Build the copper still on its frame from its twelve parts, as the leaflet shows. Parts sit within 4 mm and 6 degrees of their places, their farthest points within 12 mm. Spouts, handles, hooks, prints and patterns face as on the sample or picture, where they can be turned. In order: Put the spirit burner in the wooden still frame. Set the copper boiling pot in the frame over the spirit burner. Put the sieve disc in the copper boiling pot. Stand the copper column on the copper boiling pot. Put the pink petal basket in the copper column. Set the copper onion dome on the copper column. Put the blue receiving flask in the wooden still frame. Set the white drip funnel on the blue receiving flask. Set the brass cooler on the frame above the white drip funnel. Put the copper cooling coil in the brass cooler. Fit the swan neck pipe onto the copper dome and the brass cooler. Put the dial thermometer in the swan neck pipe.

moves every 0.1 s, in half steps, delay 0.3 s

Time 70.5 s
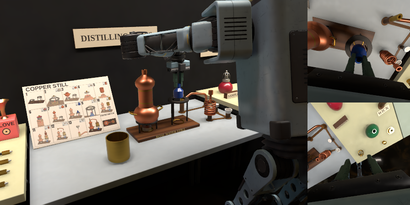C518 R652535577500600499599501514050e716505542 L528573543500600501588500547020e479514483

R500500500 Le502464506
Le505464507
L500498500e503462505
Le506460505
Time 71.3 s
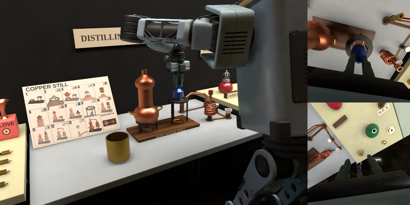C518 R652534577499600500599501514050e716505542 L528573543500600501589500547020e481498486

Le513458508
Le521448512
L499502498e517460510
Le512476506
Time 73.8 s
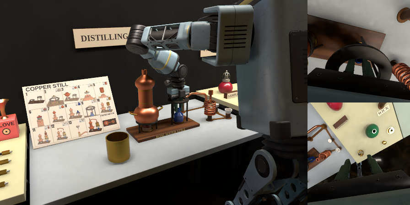C518 R652535577500600499599501514050e716505543 L528608543500600501589500546020e485512495

L500502500500500500510
L500502500500500500509
hold
hold
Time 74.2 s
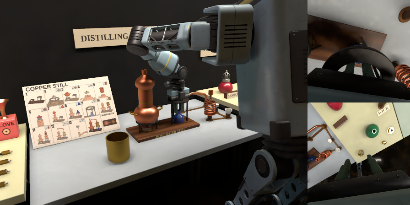C518 R652535577500600499599501514050e716505543 L528610543500600501589500546020e485512495

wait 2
L500488500
L500472500
L500454500
L500440500e491468484
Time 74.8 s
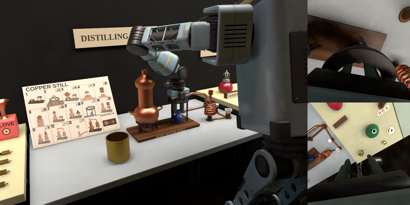C518 R652535577500600499599501514050e716505543 L528610543500600501589500546029e485512495

L500432500e491464484
L500432500
L508436497498498501500
L520434498500496500500
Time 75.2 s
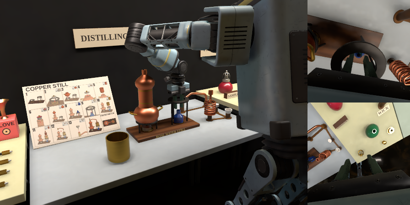C518 R652534577499600500599501514050e716505542 L528598543500600501589500546029e483505492

L549442492500494500500
L577452487498492501471e522474534
L593464490498492501500e536474553
L600478492500492500500e547482562
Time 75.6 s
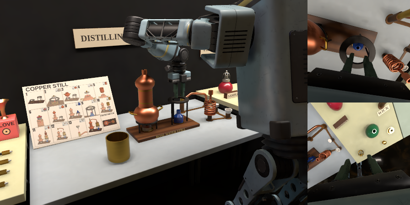C518 R652535577500600499599501514050e716505542 L532584542500600501587500549029e483501491

L602490498499492498500e556490568
L603500503499492498500
L603512507500492500500
L602516515500492500500
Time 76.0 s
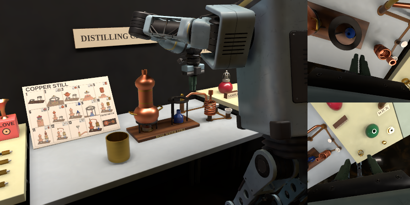C518 R652535577500600499599500514050e716505542 L552577541499600501584500554000e493496504

L597528522499492498500e584516563
L589538532500492500500
L581546541502492499500
L573556546502492499500
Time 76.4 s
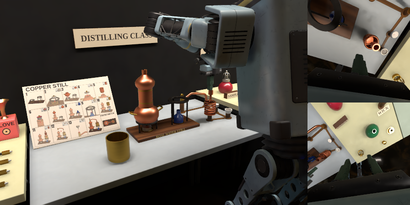C518 R652535577500600499599500514050e716505542 L575580543499600500581500559000e510499519

L564562552500492500500
L556566554500492500500e574548524
L545568546502494499500e563548516
L533566536502494499500e551548510
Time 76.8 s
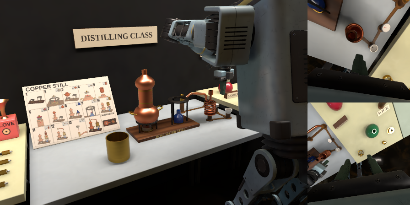C518 R652535577500600499599500514050e716505542 L592591552499600500577501564000e528508528

L518554522e532538504
L505534511502498499500
L501516504
hold
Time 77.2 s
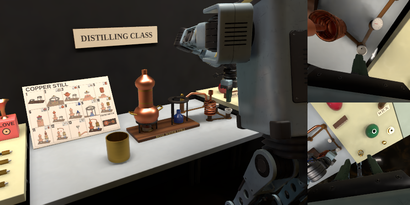C518 R652535577500600499599501514050e716505543 L601605561499600500574501568000e540518531

hold
L498510501
L498520501
L497526500
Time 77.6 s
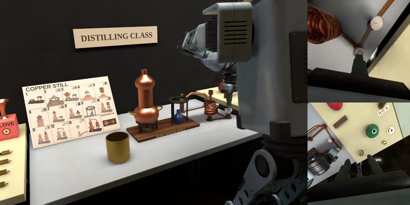C518 R652535577500600499599501514050e716505542 L602608562500600500573500568000e541520531

L498528501
L500526500
L500520500
L500510500
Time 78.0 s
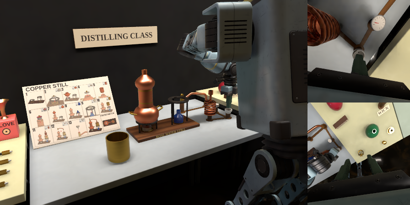C518 R652535577500600499599501514050e716505542 L601613562500600500573500568000e541523530

L500502500501500502512
hold
hold
hold
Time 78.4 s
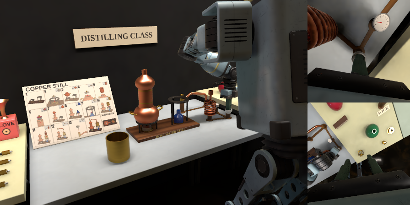C518 R652535577500600499599501514050e716505542 L601616562500600500573500568000e542525530

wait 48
L500488500500500500508
L499472498
L499450498e488464504
L495422493500498500500e481446504
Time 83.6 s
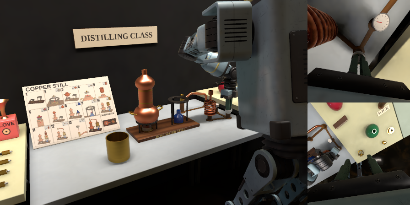C518 R652535577500600499599501514050e716505543 L601616562499600501573500568008e542525530

L483424476e464446498
L469426461e447446494
L457424447e433442486
L446430435e428446478
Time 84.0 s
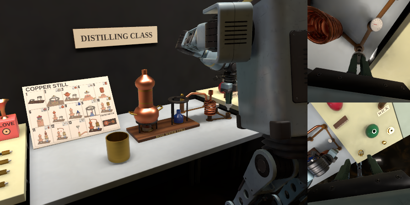C518 R652534576499600500599501514050e716505542 L600603560499600501573500568011e537516530

L437434437e422450470
L428440441e420456461
L419444455e415460450
L409446469e414462441
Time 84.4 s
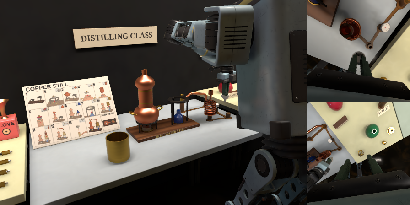C518 R652535577499600499599501514050e716505542 L589587547500600502573499568011e521503526

L403454481e416472435
L399458493e420480429
L398460502e426484425
L395474504e434494425
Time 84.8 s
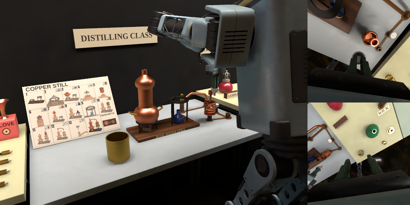C518 R652535577500600499599501514050e716505542 L570576540500600501573499568011e502496513

L392486511e442502426
L393500512498500501500
L402518514
L418532512
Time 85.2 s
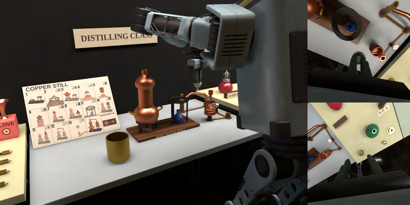C518 R652535577499600499599501514050e716505542 L547570540500600501573499568011e487494496

L448534510
L477530506
L494518502
hold
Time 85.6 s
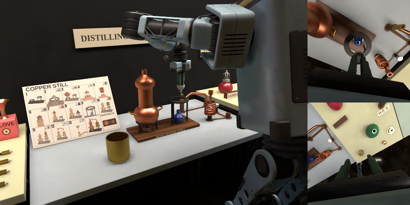C518 R652535577500600499599501514050e716505542 L529575543500600500573500568011e481499487

hold
L500506500
L501514502
L501522502
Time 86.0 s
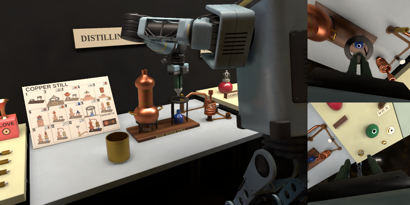C518 R652535577500600499599501514050e716505542 L528577543499600500573500568011e481499487

L501526502e503504508
L500528500e503504508
L500528500e502508506
L500528500e502510506
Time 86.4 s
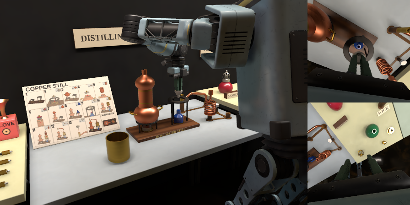C518 R652535577500600499599501514050e716505542 L528582543499600500573500568011e482501488

L500528500e503510505
L500528500e503510505
L500528500e503510508
L500532497e503514508
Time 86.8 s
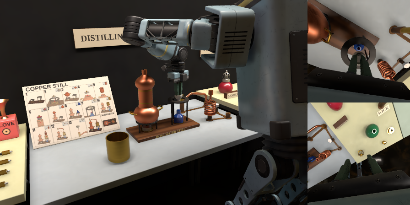C518 R652535577500600499599501514050e716505542 L528588543499600500573501568011e482503490

L500526500e502512506
L500524503e505508507
L499532498
L501526502
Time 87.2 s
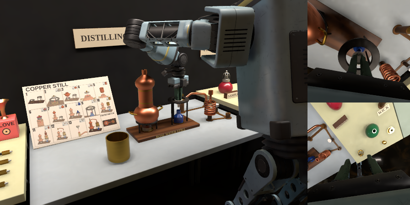C518 R652534577499600500599501514050e716505542 L528594543499600500573500568011e483505491

L502526499
L500520500
L498514501
L500508500
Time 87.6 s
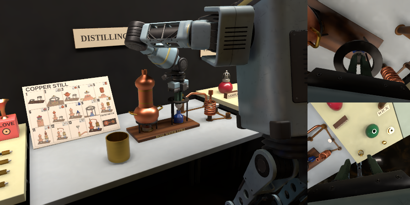C518 R652535577500600499599501514050e716505542 L528600543499600500573501568011e484508493

hold
hold
L500502500500500500495
L500502500500500500495
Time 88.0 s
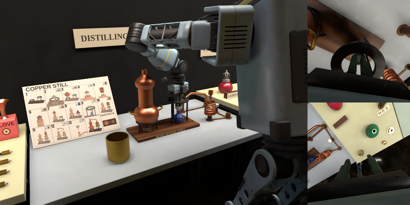C518 R652535577500600499599501514050e716505542 L528602543499600500573500568011e484509494

hold
L500500500500500500495
hold
hold
hold
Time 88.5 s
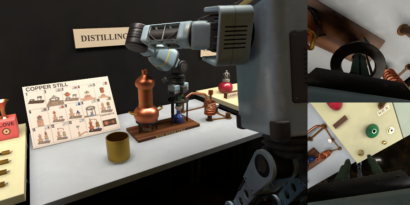C518 R652535577500600499599501514050e716505542 L528603543499600500573500568002e484509494

hold
L500486500
L500472500
L500452500
L499438498
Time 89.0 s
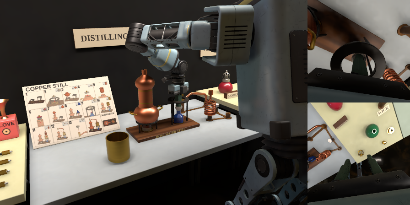C518 R652535577500600499599501514050e716505542 L528602543499600500573501568000e484509493

L495428493500502500500e487466475
L492424481500504500500e483466466
L480426458500506500500e472472441
L468436434500506500540
